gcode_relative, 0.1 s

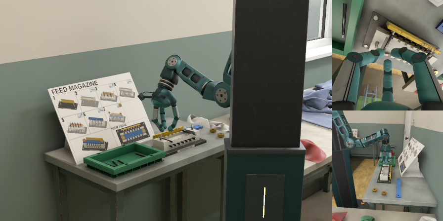R 291 314 99, 7 -5 -100, 69 -72 8, 17, tips 0 -17 152, 15 8 153, -15 9 152. Base. Camera -1674 256 707, 96 3 -27, 3 -100 0

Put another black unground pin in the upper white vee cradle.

G91 G1 X-17.0 Y15.4 Z-1.8 A0.7 B0.7 C-0.6 S17.0
